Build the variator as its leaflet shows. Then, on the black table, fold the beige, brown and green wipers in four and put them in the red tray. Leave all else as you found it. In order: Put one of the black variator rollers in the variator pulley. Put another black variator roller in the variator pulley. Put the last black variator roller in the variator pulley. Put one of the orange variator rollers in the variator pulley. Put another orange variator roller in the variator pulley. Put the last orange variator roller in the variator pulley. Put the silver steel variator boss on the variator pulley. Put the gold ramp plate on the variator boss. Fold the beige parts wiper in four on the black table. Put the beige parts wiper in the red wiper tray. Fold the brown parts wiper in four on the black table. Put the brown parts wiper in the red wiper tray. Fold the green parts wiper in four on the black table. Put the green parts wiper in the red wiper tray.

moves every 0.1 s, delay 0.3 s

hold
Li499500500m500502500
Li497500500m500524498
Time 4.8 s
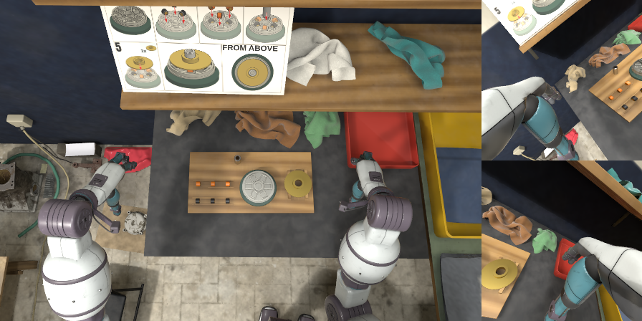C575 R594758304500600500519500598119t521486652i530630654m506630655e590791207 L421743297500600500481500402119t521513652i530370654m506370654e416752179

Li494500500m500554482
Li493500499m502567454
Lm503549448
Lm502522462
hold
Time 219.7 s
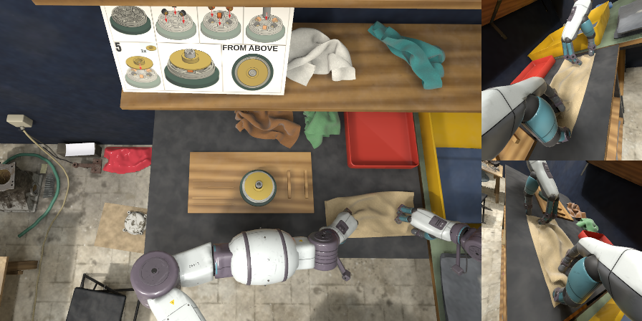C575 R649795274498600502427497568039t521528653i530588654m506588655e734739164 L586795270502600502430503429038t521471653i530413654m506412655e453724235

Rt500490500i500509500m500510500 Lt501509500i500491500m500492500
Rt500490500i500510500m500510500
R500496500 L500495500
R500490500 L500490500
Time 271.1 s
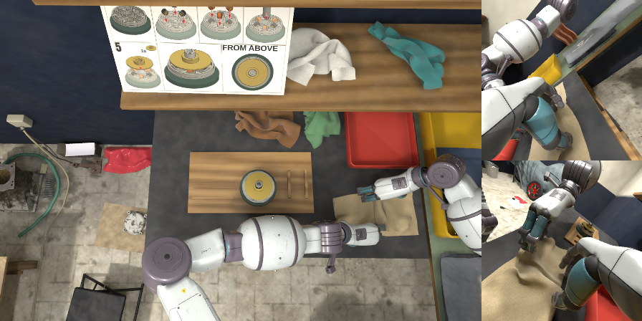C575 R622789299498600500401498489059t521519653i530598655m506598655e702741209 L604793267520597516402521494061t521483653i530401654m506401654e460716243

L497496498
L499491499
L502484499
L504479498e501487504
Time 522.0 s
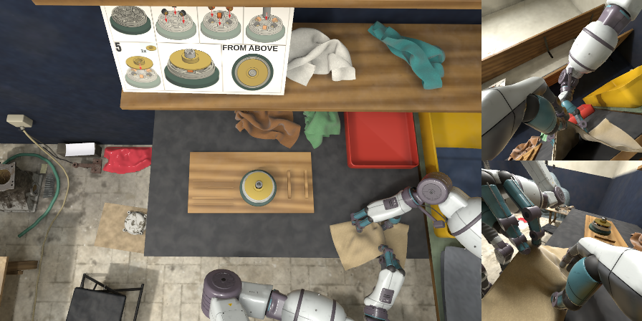C575 R617794273500594466400500500058t522522653i530598655m506602654e712723210 L618774251520562576484579440000t520452654i533440654m506437654e491776220

R497500500t499500500m500495500
R498500500t499495501i500501500m500498500
R497500500t499491502i500503501m500500501
R498500500t499489502i500505501m500501501
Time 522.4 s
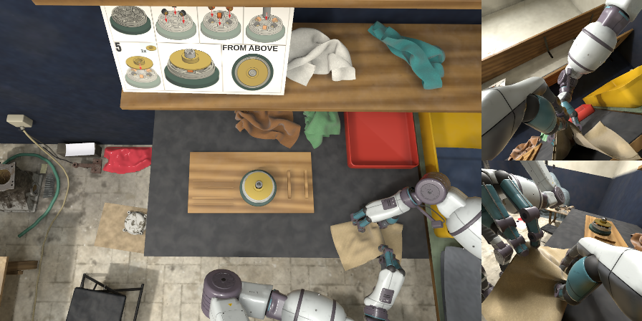C575 R616794273500594466400500500031t523538651i530586654m506592653e711723210 L618774251520562576484579440000t520452654i533440654m506437654e491776220

R497500500t500493501i500502501m500499501
R498500500t500497500
R497500500t500502500i500498500
R498500500t500501500
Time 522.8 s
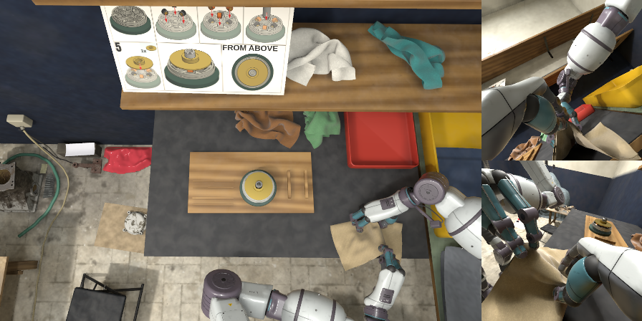C575 R615794273500594466400500500043t521527653i530590655m506591654e711724211 L618774251520562576484579440000t520452654i533440654m506437654e491776220

R497500500t500506499i500496499m500499499
R498500500t501512498i500492498m500496499
R497500500t501518496i500489497m500494498
R497500500t501518496i500489498m500493499
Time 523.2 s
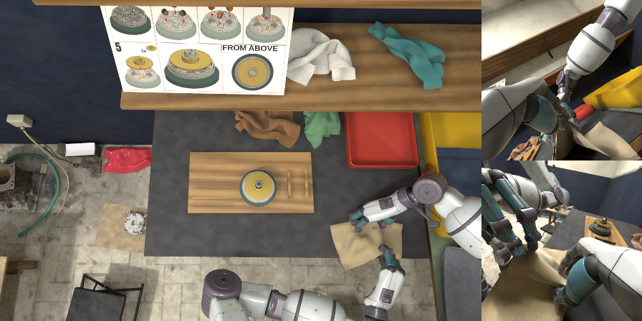C575 R614794273500594466400500500041t521528653i530588655m506590655e710724211 L618774251520562576484579440000t520452654i533440654m506437654e491776220

R497500500t501513497i500491499m500494499
R498500500t501508498i500494499m500495499
R498500500t499486505i500507503m500502502
R497500500t498487505i500506503m500500502
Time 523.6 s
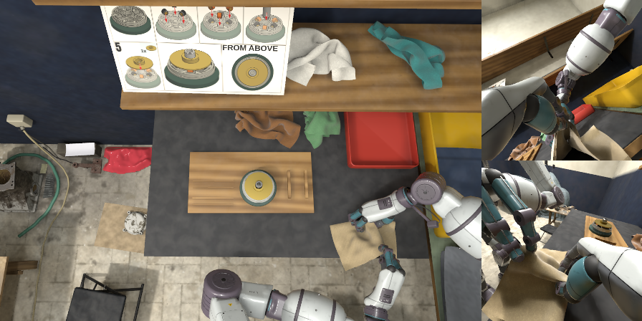C575 R613794273500594466400500500013t523546649i530576652m506583653e710724212 L618774251520562576484579440000t520452654i533440654m506437654e491776220

R497500500t498491504i500503503m500498502
R497500500i500498500m500496500
R497500500t500503500i500496500m500495500
R497500500t500505499i500496499m500499500
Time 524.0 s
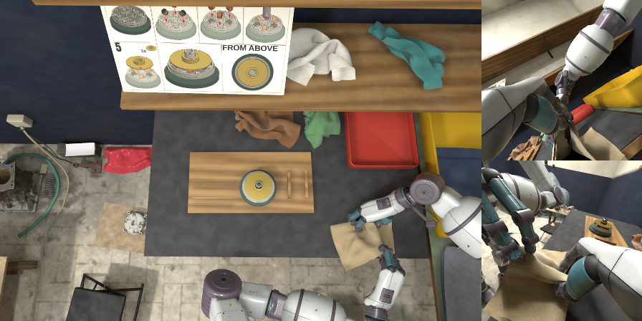C575 R612794273500594466400500500022t522538653i530579655m506582654e709724212 L618774251520562576484579440000t520452654i533440654m506437654e491776220

R497500500t501511497i500493498m500498499
Rt502518494i500488496m500495498
R498500500t502519494i500488496m500494498
R498500500
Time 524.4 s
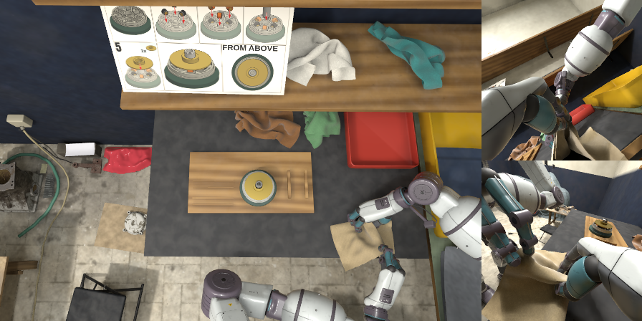C575 R611794273500594466400500500012t521543653i530573654m506577654e708724213 L618774251520562576484579440000t520452654i533440654m506437654e491776220

R497500500
Rt501513496i499491497m500496499
Rt501513495
Ri499489496
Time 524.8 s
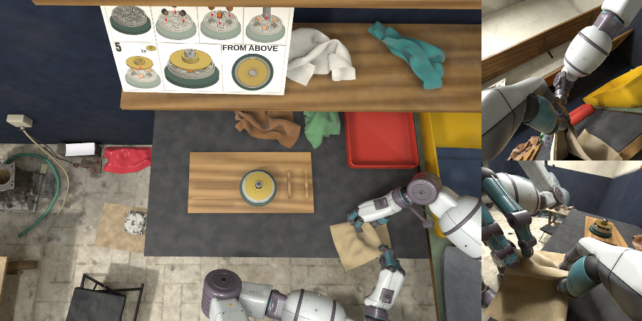C575 R610794273500594466400500500001t522550651i530570653m506574653e708724213 L618774251520562576484579440000t520452654i533440654m506437654e491776220

Rt501514495m500496498
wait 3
Rm501496499
hold
hold
Ri500488496
hold
hold
Rt501515494m500495498
hold
hold
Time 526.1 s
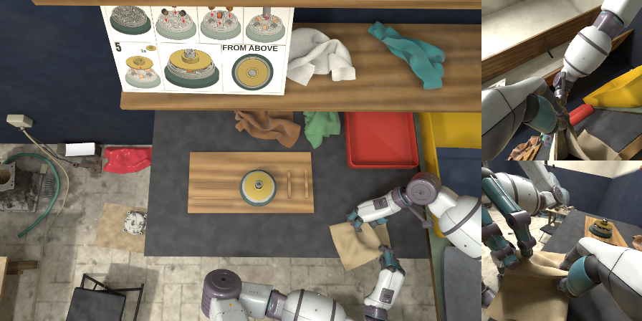C575 R610794273500594466400500500000t522550651i530570654m506572653e708725213 L618774251520562576484579440000t520452654i533440654m506437654e491776220

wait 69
R502496500501500500500e503494500 L501498500
R504491501503500500500 L501496500500499500500
R506484502505500500500 L501494500500498500500
R507481501506500500500 L502493499500497500500
R509479501507500500500 L502491499500497500500
R509479502507500501500 L502491500500497500500
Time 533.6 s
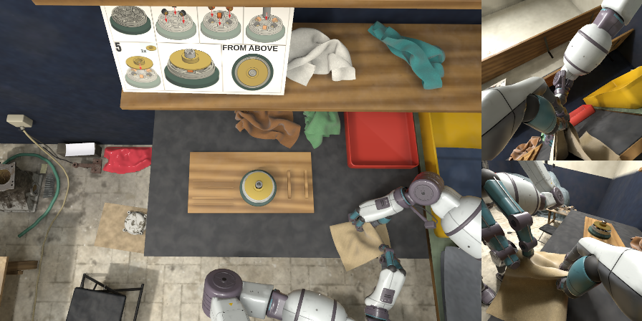C575 R611791273500595468400500500000t522550651i530570654m506572653e709723213 L618773251519562576485579440000t519452654i533440654m506437654e491776220

R508478502507500501500e513487492 L502491500500496500500
R508479502507500500500e512486493 L502492500
R507483501506500500500e510488494 L502493500500497500500
R505487501504500500500 L501494500
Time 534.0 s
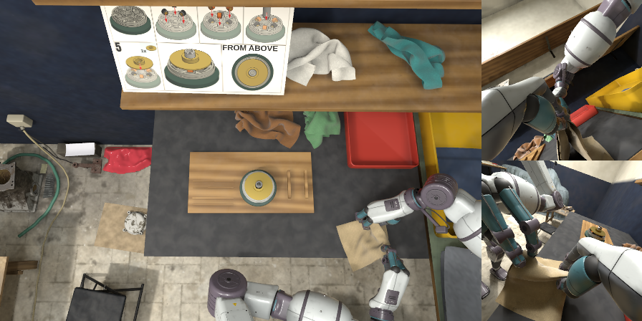C575 R614783274499597477400499500000t522550651i530570654m506572653e714719209 L618769251516562577487579439000t519452654i533440654m506437654e495777220

R503492501502500500500
R502496501 L500498500501499500500
R501499500 Le502498503
hold
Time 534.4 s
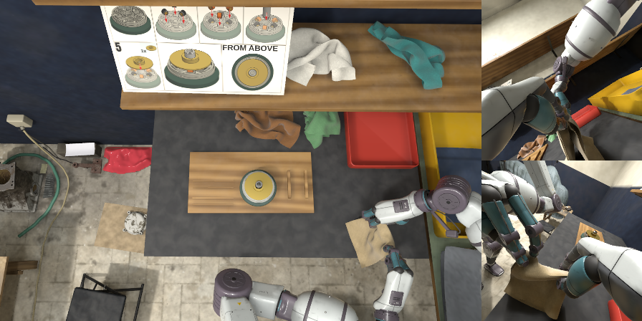C575 R616777275500599485400500500000t522550651i530570654m506572653e719714207 L619767250514562577489578439000t519452654i533440654m506437654e499778221

hold
R500500500
R500500500501500500500
hold
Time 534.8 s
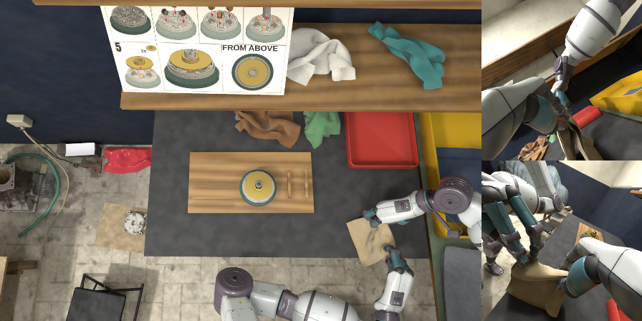C575 R617776275500599485400500500000t522550651i530570654m506572653e719713206 L619766251513561578490579440000t519452654i533440654m506437654e500778222

R500500500
hold
R501496501 L501497501
R503491503502500500500 L502492502e505505496
R506483505504500500500 L505485503500499500500e510510492
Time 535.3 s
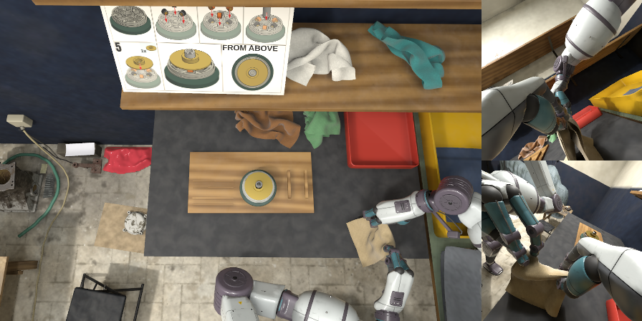C575 R617776275500599486400500500000t522550651i530570654m506572653e719714206 L619766251513561578490579440000t519452654i533440654m506437654e500778221

R509478507505500500500 L508480503e516510492
R512475509506500500500 L510477505500498500500e520504500
R513479509507500500500 L511481507500498500500e521504500
R514485510506500500500 L513487508500498500500e520510493
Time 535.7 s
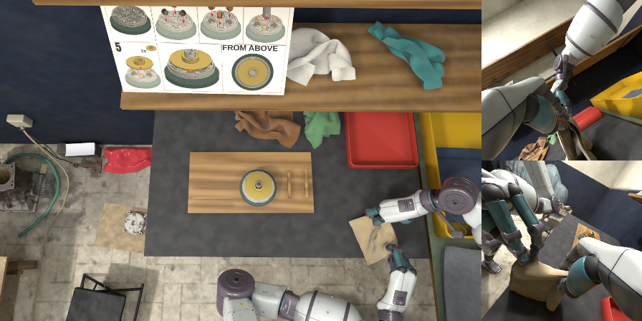C575 R618772277500599489400500500000t522550651i530570654m506572653e720712205 L620762251513562578490579439000t519452654i533440654m506437654e501780220

R515491510505500500500 L514494508e518512489
R517496511504500500500 L515497508
R519499512503500500500 L515499510
R520500513503500500500 L518500511
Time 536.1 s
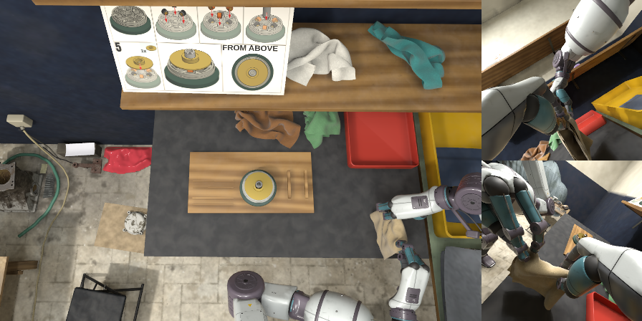C575 R624764281500600498400500500000t522550651i530570654m506572653e723708203 L625755254511562578491578439000t519452654i533440654m506437654e509782219

R521500513 L520500512
R520500511502500500500 L519500511
R517499509502500500500 L515500509e513497506
R512499506 L510500506
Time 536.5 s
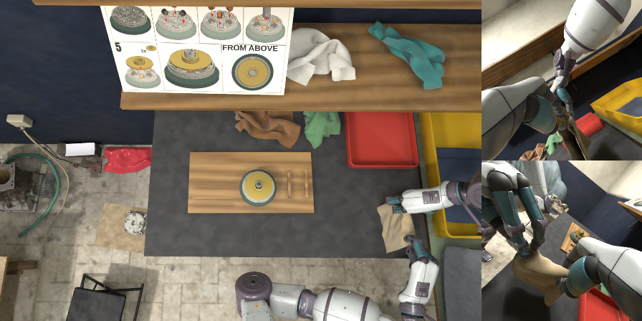C575 R631763286499600503400499500000t522550651i530570654m506572653e725708201 L632755258511562578491579439000t519452654i533440654m506437654e516784218

R507499504501500499500 L506499504
R503500502 L503500502
hold
hold
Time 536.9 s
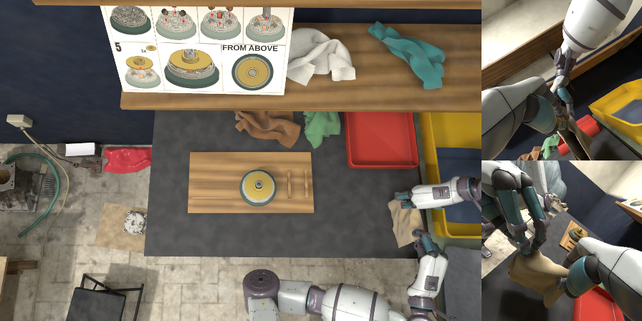C575 R638763289499600505400499500000t522550651i530570654m506572653e726708199 L637755262511562578491579439000t519452654i533440654m506437654e522783220

hold
hold
hold
hold
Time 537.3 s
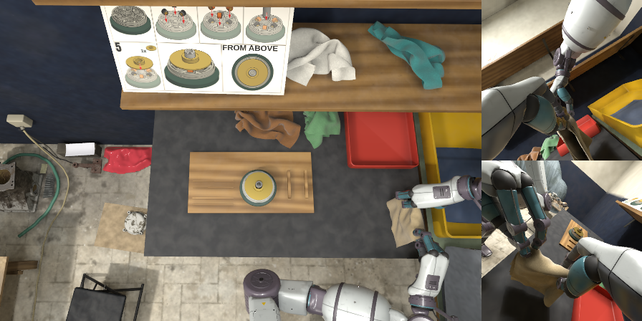C575 R638763290500600505400500500000t522550651i530570654m506572653e726708199 L638755262511562578491579439000t519452654i533440654m506437654e522783220

hold
hold
hold
R502499503500503500500 L498499503500503500500
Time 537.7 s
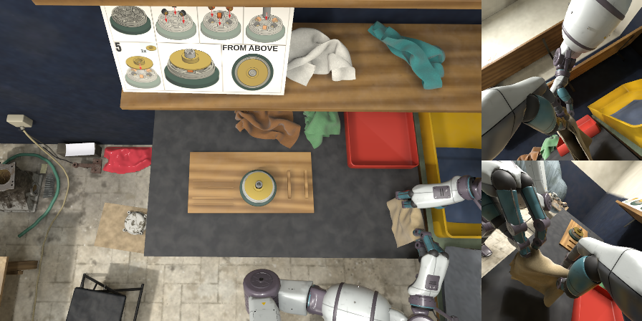C575 R638763290500600505400500500000t522550651i530570654m506572653e726708199 L638755262511562578491579439000t519452654i533440654m506437654e522783220

R504498506500507501500e503495497 L495498507499506500500
R506497510499512501500 L491496512499510501500
R507496512499516500500 L489495514498514501500
R507496512499518500500 L487496517498516500500e451478516
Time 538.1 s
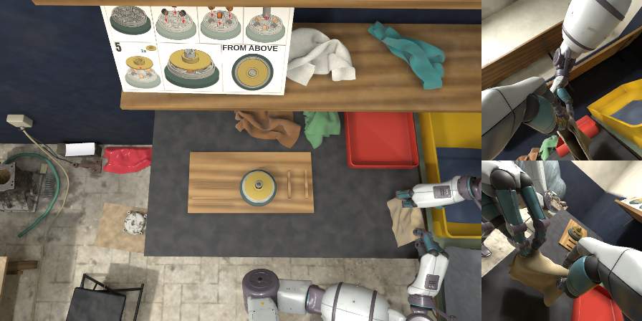C575 R639763291500600505400500504000t522550651i530570654m506572653e727707199 L637755263513562577489579439000t519452654i533440654m506437654e519782221

R507496512499518500500 L487495518498516500500e449474516
R506496512499517501500 L488495519499516500500e450471515
R506495513499517501500 L488495519498516500500
R505496512500517500500 L488496520498516500500
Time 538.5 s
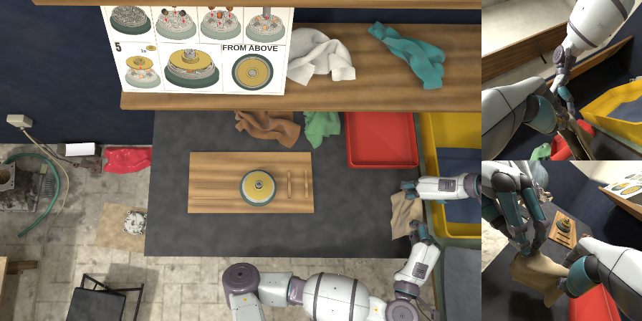C575 R641761295500600502404500527000t522550651i530570654m506572653e728705197 L633753269527564572476577441000t519452654i532441654m506437654e502774227

R505496512500518500500 L488495521498517500500
R504496511499518500500e503491498 L488495521498517500500
R504496511499518500500e502491499 L488495521498516500500
R502496510500517500500e501492500 L489496522498516500500
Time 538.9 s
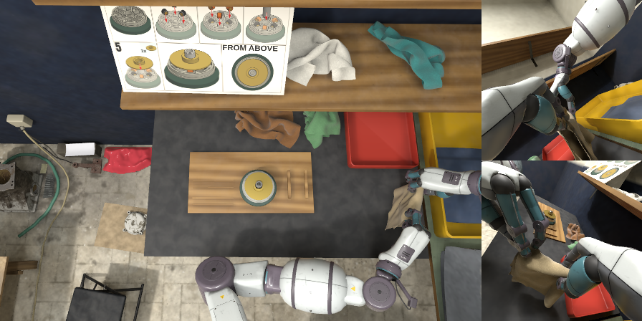C575 R644759300500600501413500550000t522550651i530570654m506572653e729703196 L630752277541565563463576446000t519453654i532441654m506437654e484762231

R502496510501517501500e502494498 L488496523497515500500
R501497509501517501500e502494498 L488496524497515500500
R501496509502517501500 L488495525497514499500
R500495508502517500500 L488495526497514499500
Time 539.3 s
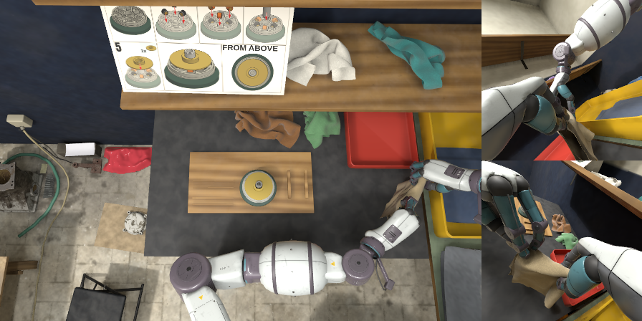C575 R645758304500600500426500567000t521551651i530570654m506572653e730700196 L626750283552567553453574453000t519453654i532441654m506437654e473752233

R500496507502518500500 L487496526496513499500
R498496507502518500500 L488495527496513499500
R498496508502518501500 L489496528497514499500
R498496509502517501500e497497505 L490496529497514499500
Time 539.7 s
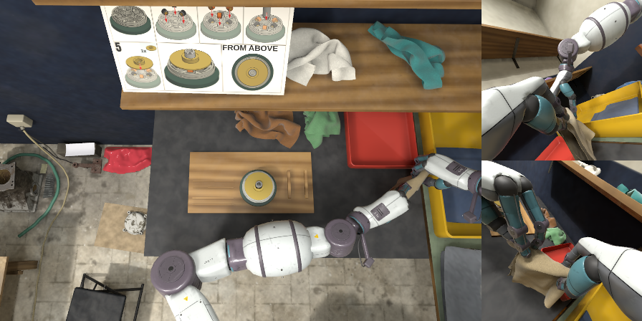C575 R645756308499600501444498583000t521551651i530570654m506572653e730698196 L622749292561568540445573459000t519453654i532442654m506437654e463738235

R499497509502517500500 L491497529497514500500
R499498510502517500500 L492497528497513500500
R499498511502517500500 L493497529497512500500
R499500513502513500500 L495499528496508500500
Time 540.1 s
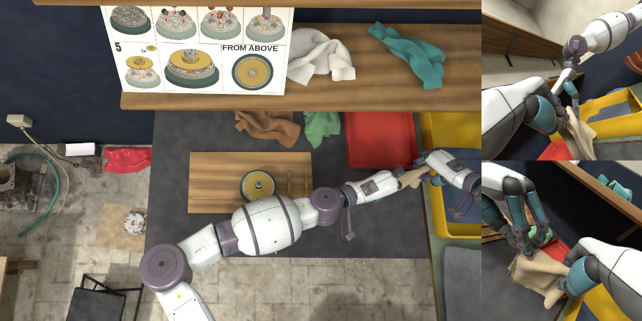C575 R644755311498600504466496594000t521551651i530570654m506572653e730698197 L618747303568569526439572467000t518453654i532442653m506437654e459723240

R499500515502508500500 L497499528496504499500
R500501518502505500500 L497501527495501499500
R500501520502503500500e491501511 L498501527496499499500
R499502522502503500500e489500513 L499500528496498499500
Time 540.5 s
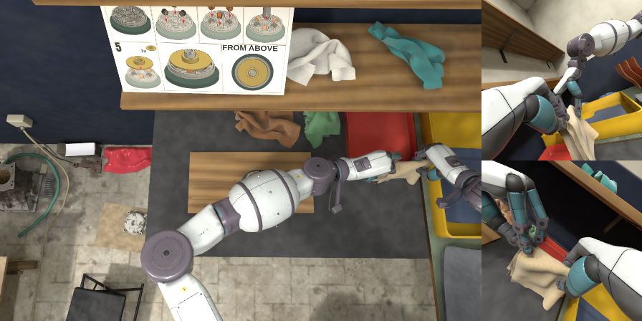C575 R644754316498600507486493599000t521551651i530570654m506572653e727698200 L616746313571569513435571473000t518453654i532442653m506437654e463706248

R500502525502503500500e488500514 L499503528496498499500
R500502527502503500500 L500502529496499499500
R501502527502503499500 L501503529497499499500
R500501523502503500500 L502501524497499499500
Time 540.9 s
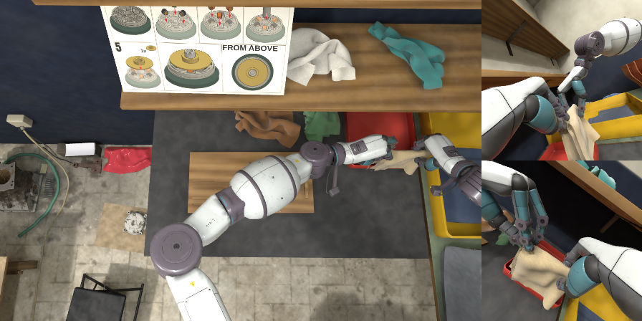C575 R644755324498600509491491599000t521551651i530570654m506572653e723699205 L615746324572568509437571468000t518453654i532442653m506437654e468703251

R500502518502502500500 L501502518498498499500
R500501511 L501500511499499499500
R500500506501501499500 L500501506
hold
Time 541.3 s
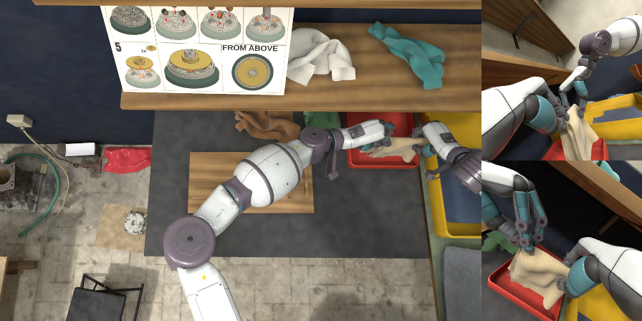C575 R644756335499599511495489599000t521551651i530570654m506572653e718700211 L616747335573568506438570464000t518453654i532442653m506437654e475702255

hold
L500500500
hold
hold
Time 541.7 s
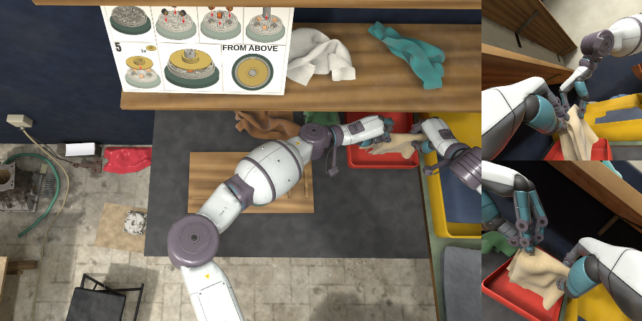C575 R644756337499599512496488599000t521551651i530570654m506572653e716701213 L616748337574567507439571464000t518453654i532442653m506437654e477702256

hold
hold
hold
hold
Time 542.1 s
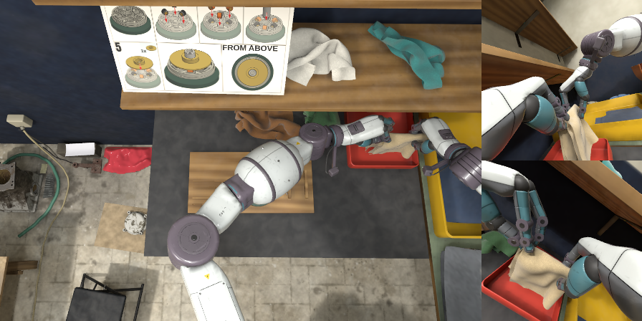C575 R644756337500599512496488599000t521551651i530570654m506572653e716701213 L616748337574567507439571464000t518453654i532442653m506437654e477702256

hold
R500505501 L500505500499499500500
R500511501 L500511501498499500500
R500519501499501500500e497505502 L500518501497499500500
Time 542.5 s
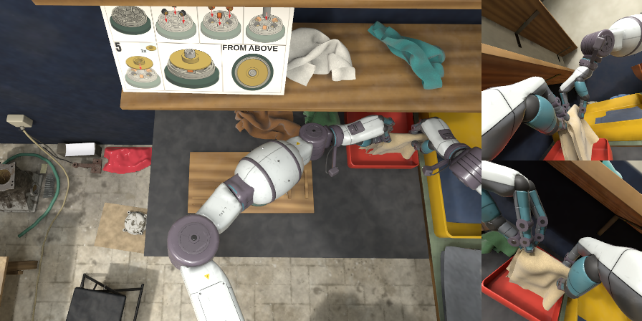C575 R644756337500599512496488599000t521551651i530570654m506572653e716701213 L616748337574567507439571464000t518453654i532442653m506437654e477702256

R500521502 L500521503497498499500
R500521504498502500500 L501522503496497500500
R500520506 L500522506495496500500
R500518510498501500500 L500517512494495500500
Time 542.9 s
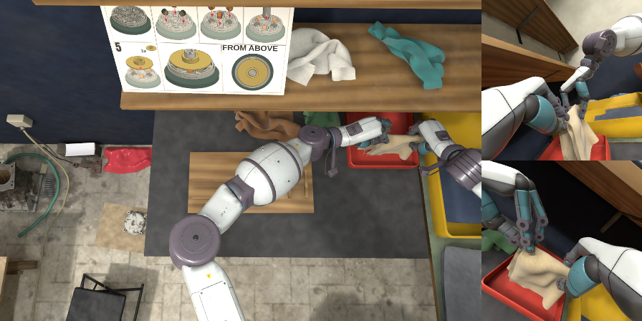C575 R644761337500599511497489599000t521551651i530570654m506572653e715702213 L616752337574567506440570461000t518453654i532442653m506437654e478704256

R500517513498501500500 L499518516493494501500
R499515516498501500500 L500515519493493501500
R500515515498501500500 L500517518494494501500
R500515514498501500500e487503511 L500517518494494500500
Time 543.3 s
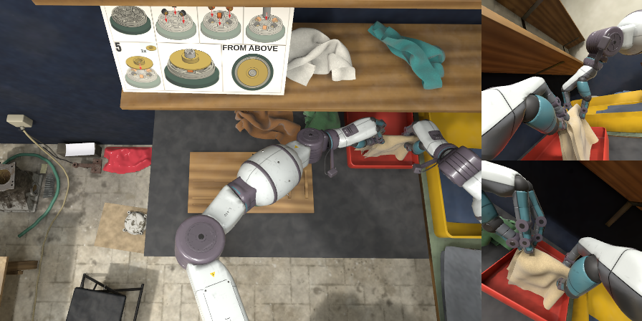C575 R644769340500600508499492600000t521551651i530570654m506572653e712706215 L616761341574567505442566452000t518453654i532442653m506437654e480709256

R500514513498500500500 L500516518495495500500
R500513512498500500500 L500516517495495501500
R500513512497500500500 L500516518495495501500
R500513512497500500500 L501516518494494501500
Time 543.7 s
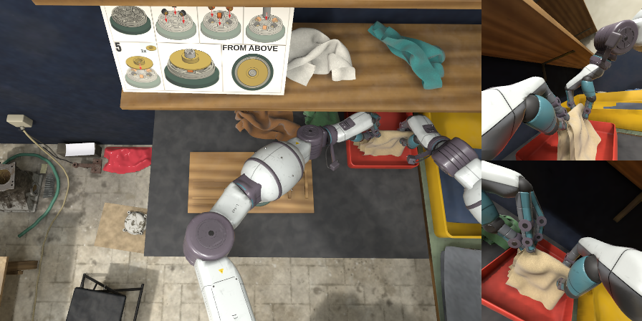C575 R644775347499600504500496600000t521551651i530570654m506572653e705708221 L616768349573568504447561441000t518453654i532442653m506437654e487712258

R500513512 L500516518494494501500
R500512512498500500500 L500513518495495501500
R500510512 L499512517496496501500
R500509513498500499500 L500512517496496501500
